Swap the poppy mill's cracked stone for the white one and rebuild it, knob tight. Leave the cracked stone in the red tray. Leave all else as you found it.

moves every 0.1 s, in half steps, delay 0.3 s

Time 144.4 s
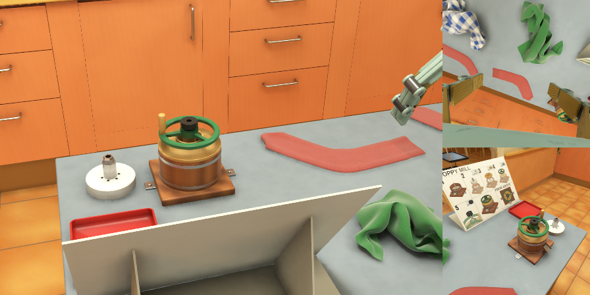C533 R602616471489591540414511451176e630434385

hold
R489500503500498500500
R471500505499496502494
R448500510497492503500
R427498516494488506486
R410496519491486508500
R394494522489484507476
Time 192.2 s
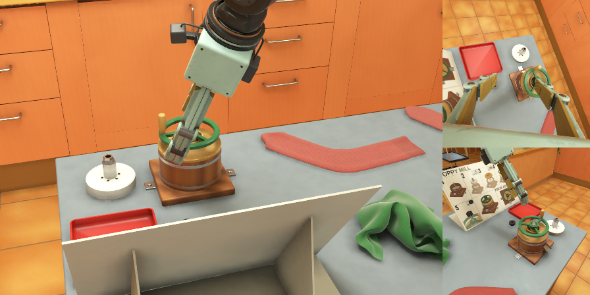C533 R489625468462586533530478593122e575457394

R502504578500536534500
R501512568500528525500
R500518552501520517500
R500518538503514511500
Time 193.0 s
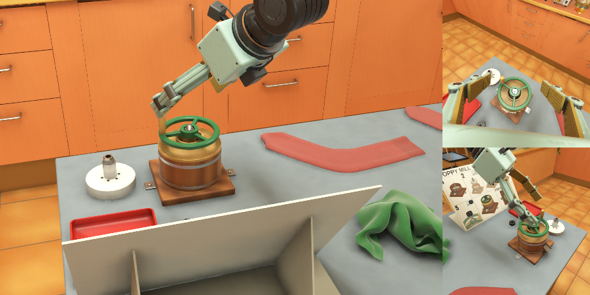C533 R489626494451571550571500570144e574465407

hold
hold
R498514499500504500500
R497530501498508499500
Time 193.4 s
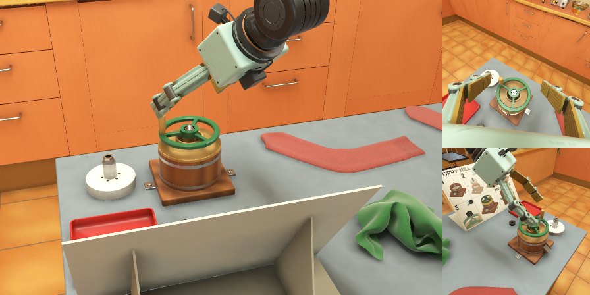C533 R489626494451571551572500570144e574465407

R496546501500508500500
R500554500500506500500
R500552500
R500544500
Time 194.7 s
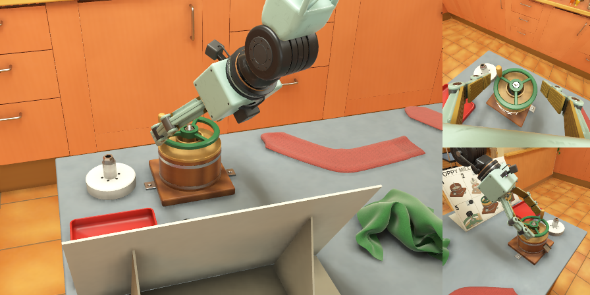C533 R489642493453571553575500566144e565475413

hold
hold
hold
hold
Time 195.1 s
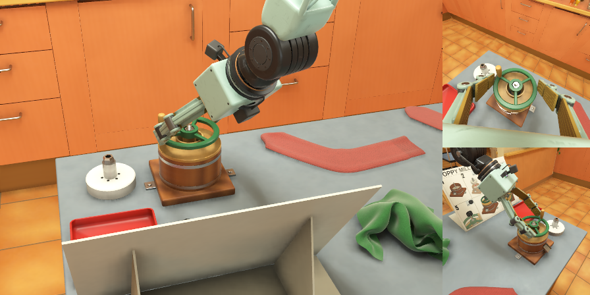C533 R489642493454571553575500566125e565475413

R500484500
R500464500
R502444501
R506436500
R521446499
R544462495
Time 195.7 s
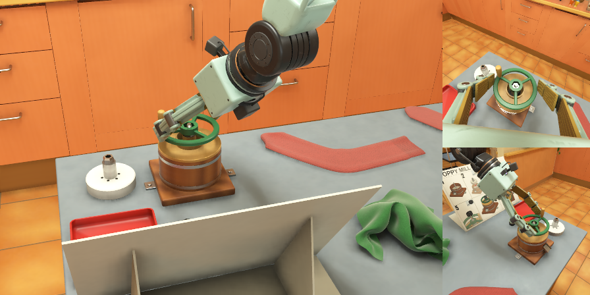C533 R489637493453571553575500566125e568471410

R567488494499502502500
R583508489
R590528489500502500500
R589544491
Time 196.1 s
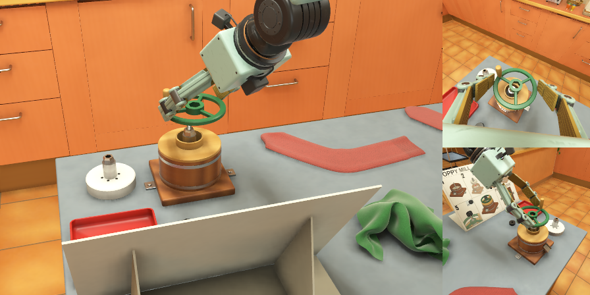C533 R496627493454571553575500566125e576464407

R587556492
R580560492499502497500
R574566493
R570574493
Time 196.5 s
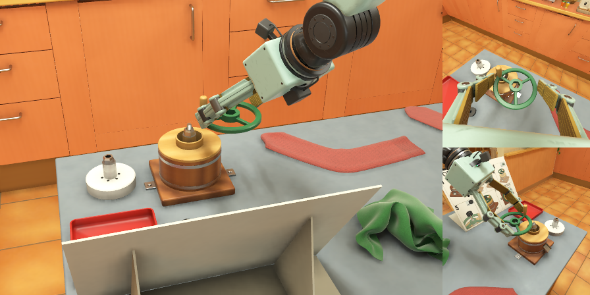C533 R514634491453570554576501565125e582465414

R561574495
R552568494
R540562494499502497500
R531554495
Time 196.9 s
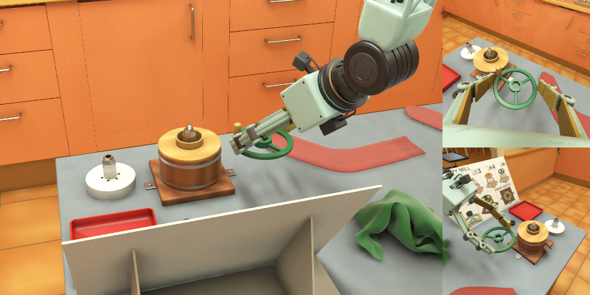C533 R530649489454571554576501565125e583475427

R522542497
R516530497
R509516499
hold
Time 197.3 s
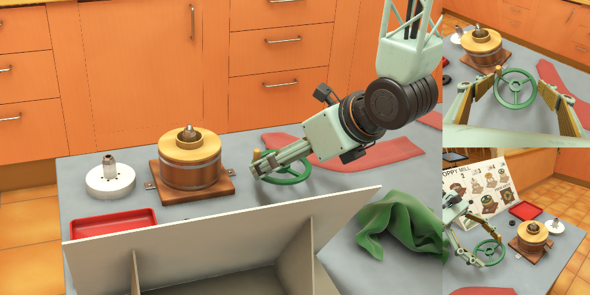C533 R538662488455571554577500564125e581485436

hold
hold
hold
R502508501
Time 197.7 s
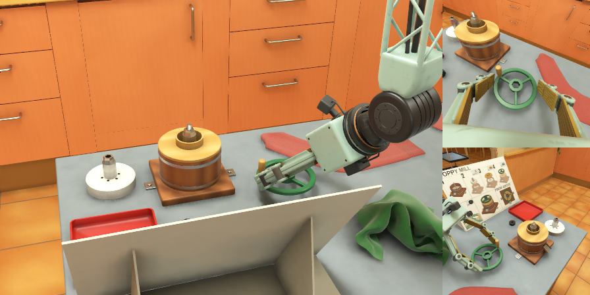C533 R540665488455571554577500564125e581487438

R504518501502500501500
R501524503
R500522500
R501518498
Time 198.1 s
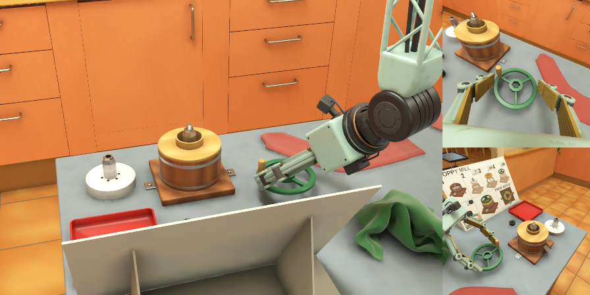C533 R540666488455571554577500564125e580488439

R500512500499500502519
R500506500
hold
hold
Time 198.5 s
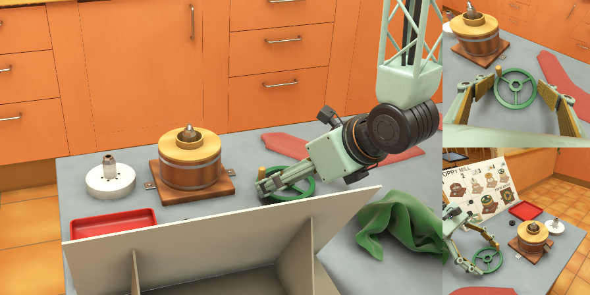C533 R540671488455571554577500564125e579493442

hold
hold
R500480500
R500460500
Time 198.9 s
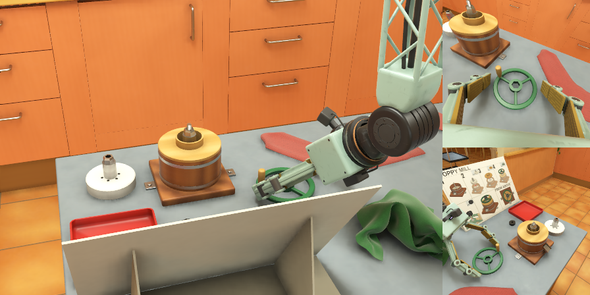C533 R540671488454570554577501564144e579493442

R498438499501502498500
R493424502501502498496
R483410501
R474404502498500499480
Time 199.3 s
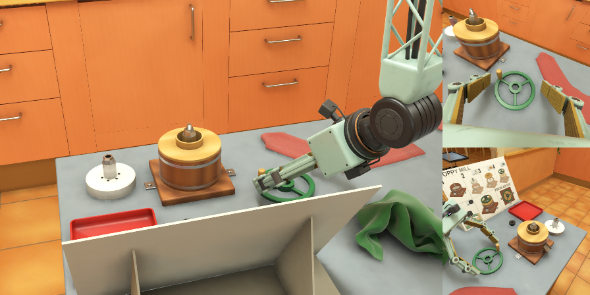C533 R540663488455570555577500564144e581486437

R454408504
R441416506498498499471
R426432507498496499500
R413448508500496500469
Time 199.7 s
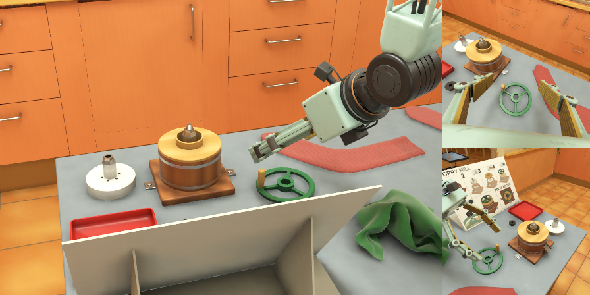C533 R534644489455571554577500563124e586468422

R403466508502494501500
R398482509502494501483
R406496509499494502500
R413504508499494502500
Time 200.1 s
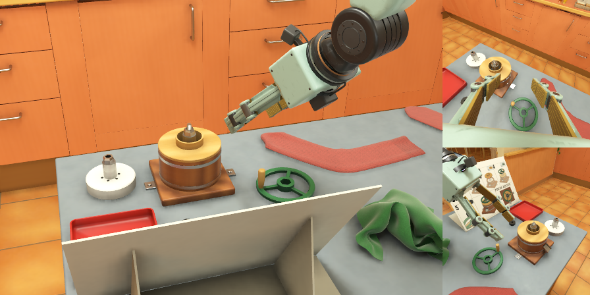C533 R516632490454572553575500566084e583462411

R428508508
R439508505501496503500
R457508503
R472506503501496503500
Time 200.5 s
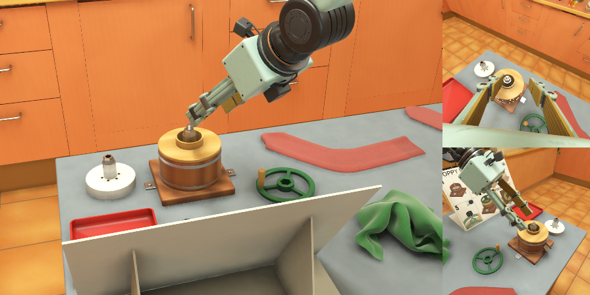C533 R497632492453572550573500568076e575466409

R485502501
hold
hold
R500502500502500501500
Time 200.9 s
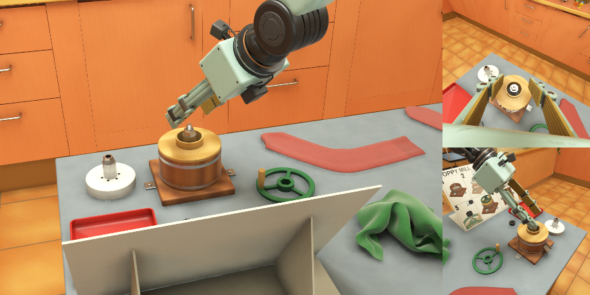C533 R490633493452572550572500569076e571469410

R500502500
hold
R502502501
R501516498
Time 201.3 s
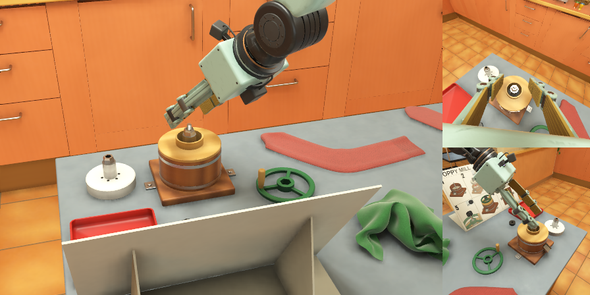C533 R490633493451571550572500570076e571469410

R499534497
R498546499
R500546500500500500500
R503534499
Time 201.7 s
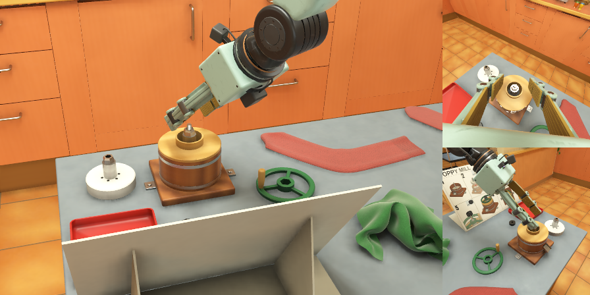C533 R490637493451571550572500570076e569471412

R500524500
R500510500
hold
hold
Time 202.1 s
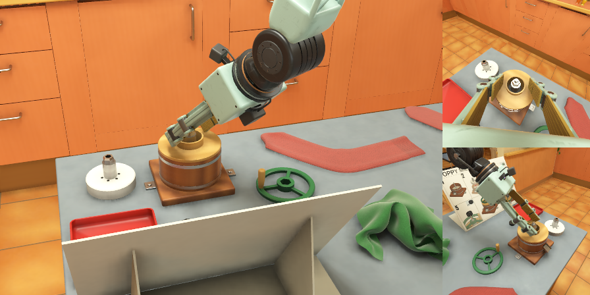C533 R490644493451571550572500570076e566477415

R500500500500500500469
R500502500
hold
hold
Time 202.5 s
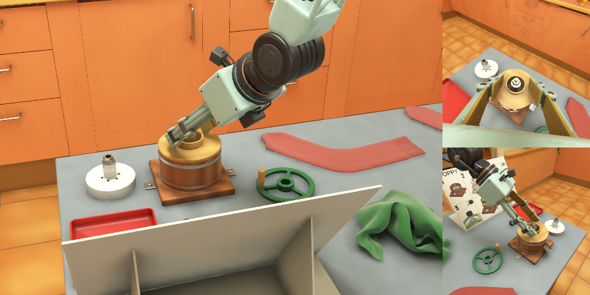C533 R490645493451571550572500570076e565477415

hold
hold
hold
hold
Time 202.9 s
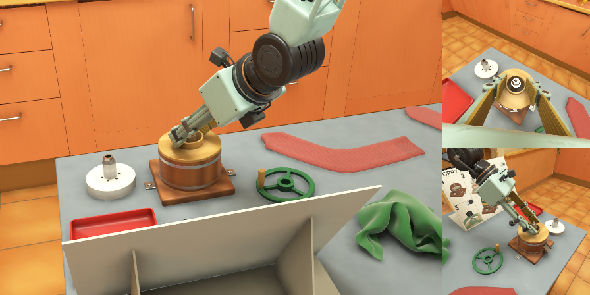C533 R490645493451571550572500570057e565477415

R500482500
R500460500
R501434498
R501416498498498499500
R507410492498494499500
R516414484498490499500
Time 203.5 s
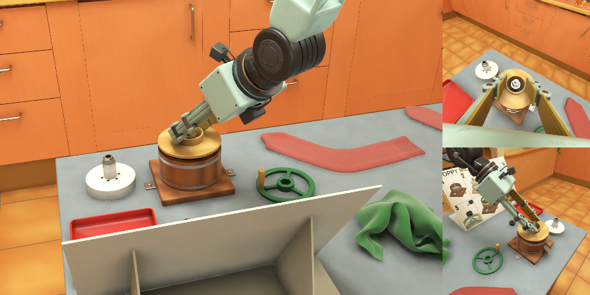C533 R490639492451571550572500570057e569472412

R527442469500488500500
R539478452500486500500
R549516440500484500500
R556544432498480499500
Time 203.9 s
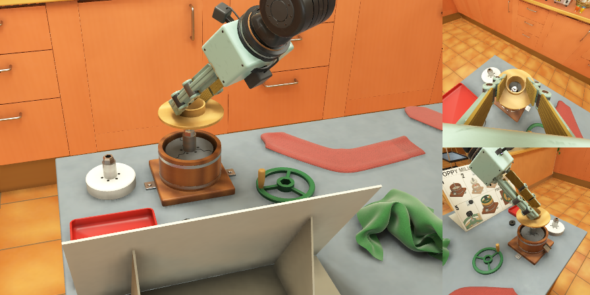C533 R492621490449572547568500573057e580459403

R555562428498474499500
R552572431496472501500
R550578436496474501500
R548582438496474501500
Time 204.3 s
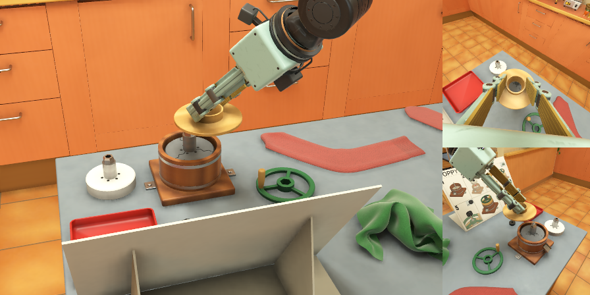C533 R503625477444572542559499581057e584458405

R544584443497476501500
R540580450497480501500
R533572458497484501500
R526562466498486499500
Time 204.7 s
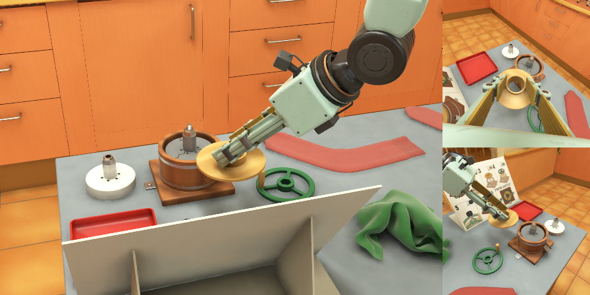C533 R514642463437572531543499590057e583468418

R518548476498490499500
R514534483498494499500
R508518490
hold
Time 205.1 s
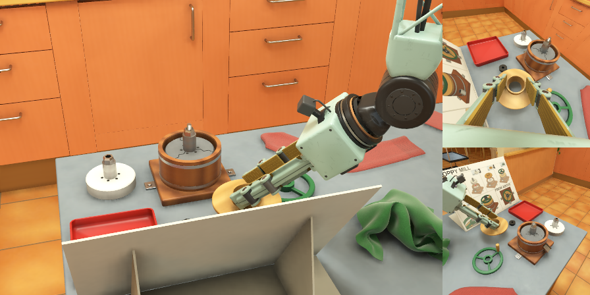C533 R521656455434571524533499594057e580479430

R500500500
hold
hold
R500510500
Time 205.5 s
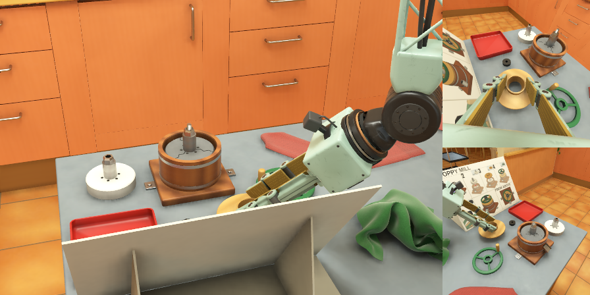C533 R522659453434571522532500595057e580481432

R499520502
R499526502499500502500
R502524501
R503518499
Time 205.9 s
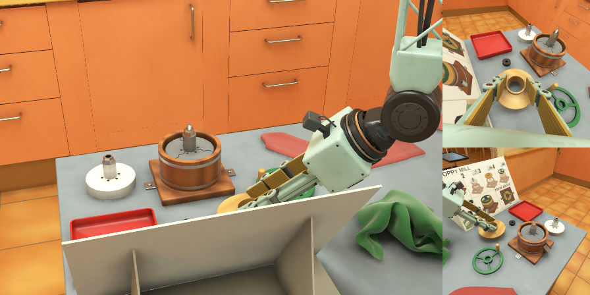C533 R522661453434572522532500595057e579483433

R500512500500500500519
R500504500
R500502500
hold
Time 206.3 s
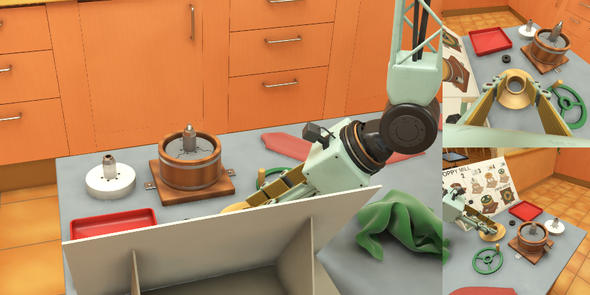C533 R522666454433571522531501595057e578488437

hold
hold
hold
hold
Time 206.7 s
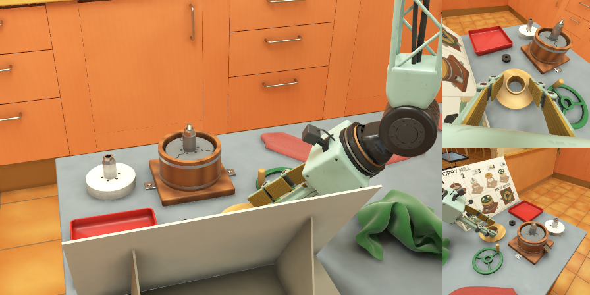C533 R522666454433571522531501595076e577488437

R499484502
R496468505500502500500
R486456517501506498500
R475456532499510497497
R462450546499516497500
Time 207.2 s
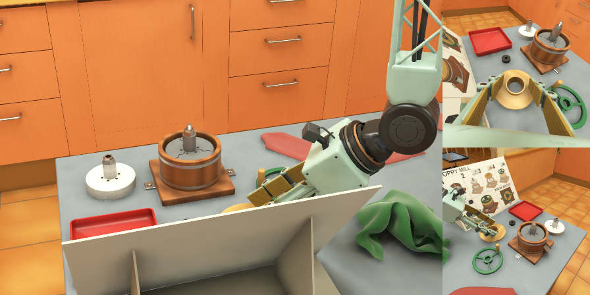C533 R522663454433571522532501595076e579485434

R454442557499522497488
R446442562499526496500
R447442567501528496489
R444448568503530499500
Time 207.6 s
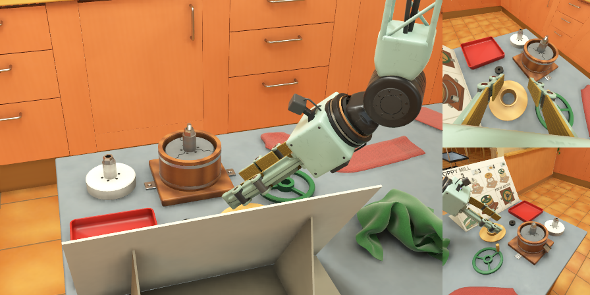C533 R514652463437572528542501591065e579475424

R444450568503530499493
R445458566503528499500
R449464559504524499500
R457474553504518501500
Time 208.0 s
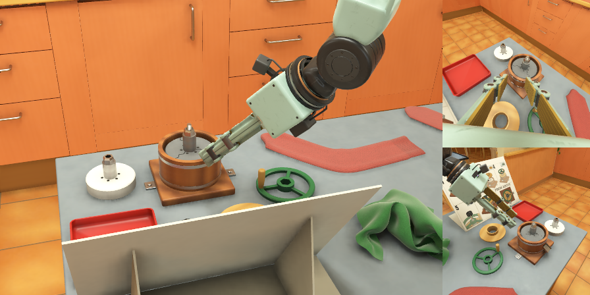C533 R502641478445573539559502580048e576468414

R465484543504514501500
R472490535504510501500
R477494524504506501500
R489500513
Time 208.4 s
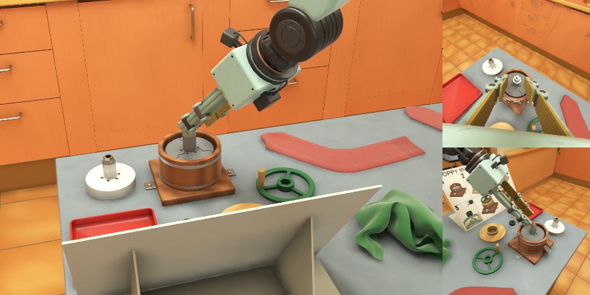C533 R493635490451574546570501572048e573468410

hold
R500500500
hold
R500502500
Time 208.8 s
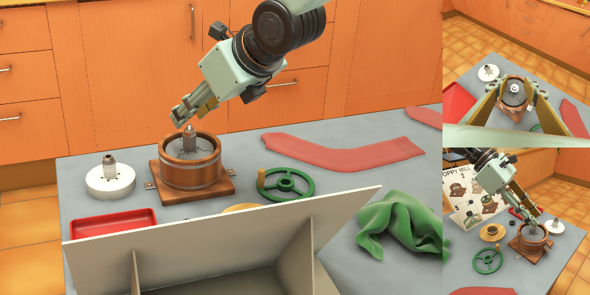C533 R490634493452573548571501570048e571469411

R501514498
R501526498500502500500
R498540499
R498546499502500501500
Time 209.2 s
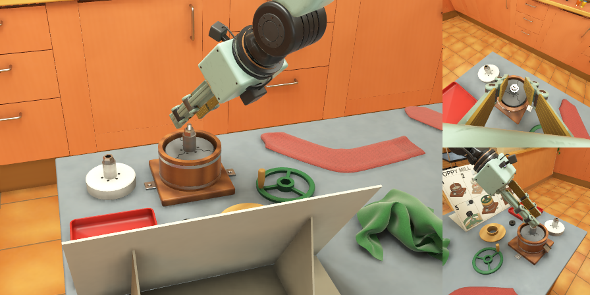C533 R490635493452573549571501570048e570470411

R500546500
R500538500
R500526500
R500518500
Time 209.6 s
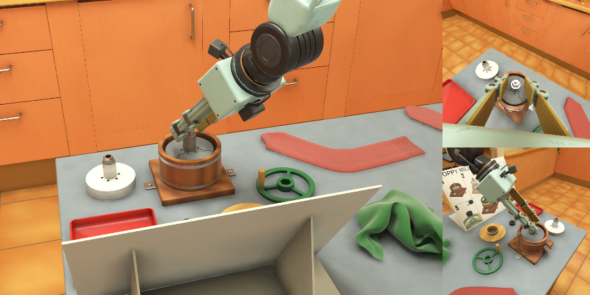C533 R490645493452572549572500570048e566476415

hold
R500502500
hold
R500500500500500500467
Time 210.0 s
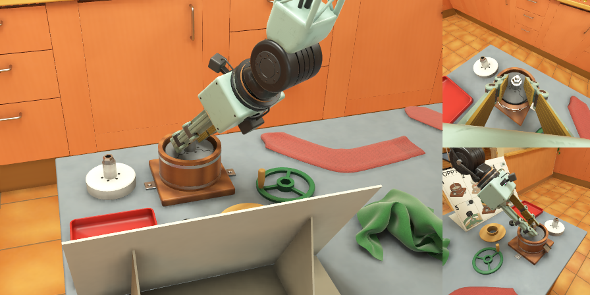C533 R490649493452572550572500570048e564479417

hold
hold
hold
hold
hold
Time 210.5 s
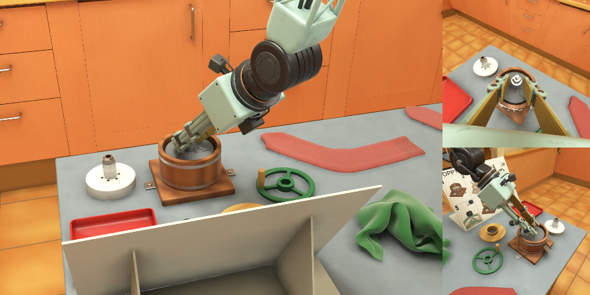C533 R490649493452572550572500570029e564479417

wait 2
R502484501
R502464501
R500436500
R501414498
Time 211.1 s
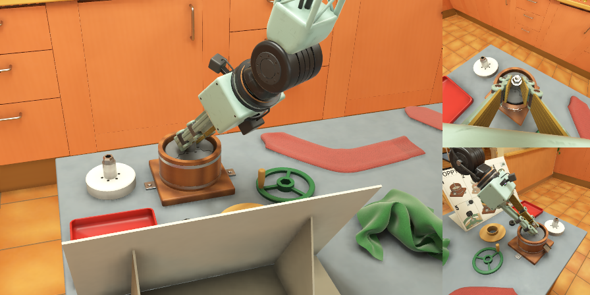C533 R490648493452572550572500570027e564479417

R501400498
R501396498
R496406492
R491422482501498503500
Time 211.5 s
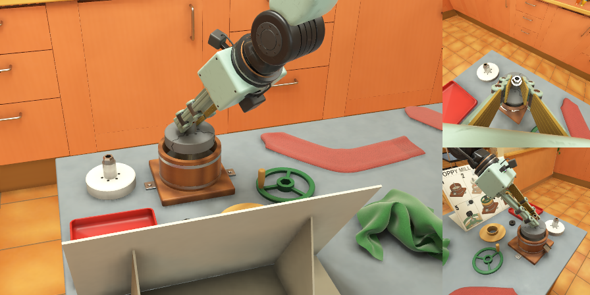C533 R490632492452573549572500570027e572468409

R480452464502494501500
R472484449502492501500
R463514433503492503500
R458532421501490503500
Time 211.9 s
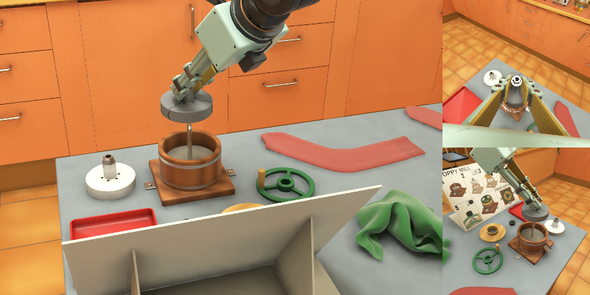C533 R488616488452573548570500571027e578458400

R457546419500488500500
R456554423498488499500
R458558423498488499500
R460556424498486499500
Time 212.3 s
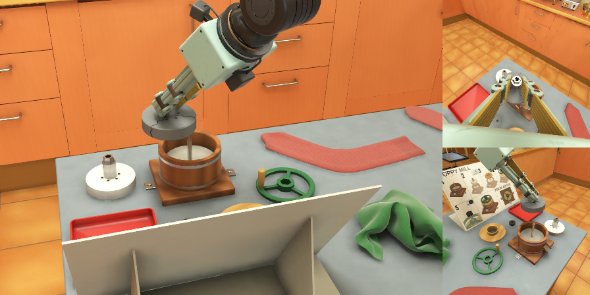C533 R480623473448572546566499576027e570460395

R460558424497486501500
R461560426497488501500
R463556431498488499500
R468550437498490499500
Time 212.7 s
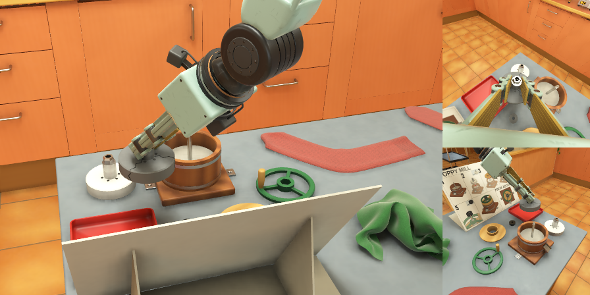C533 R470636457444572541559500581027e558468393

R471538446498492499500
R477530455500492500500
R482518465500492500500
R487510475
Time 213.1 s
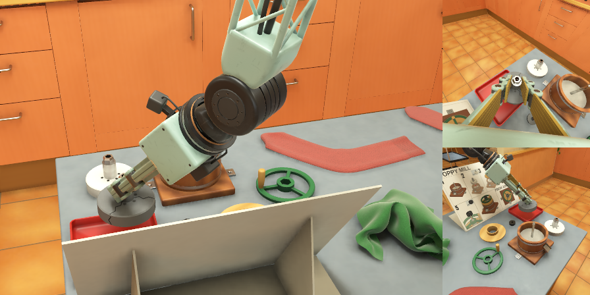C533 R463647443441572537553500585027e547476391

R494502485
hold
hold
hold
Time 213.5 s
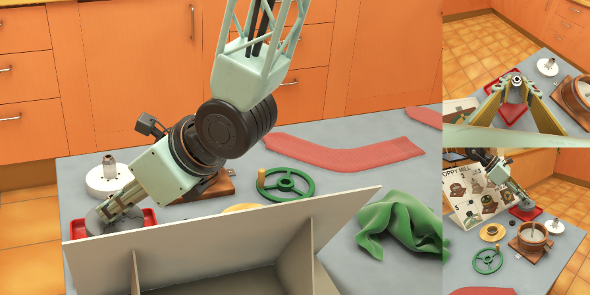C533 R460651437440572535550499586027e544478389

R503512499499498502500
R504528499
R502538501499498502500
R503538499
